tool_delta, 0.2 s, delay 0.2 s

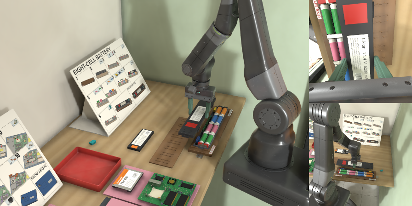R 174 764 1288, 0 100 0, -92 0 39, 58. Base. Camera 842, 0 49 87, 100 1 0

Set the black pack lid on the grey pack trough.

R480445521500500500488
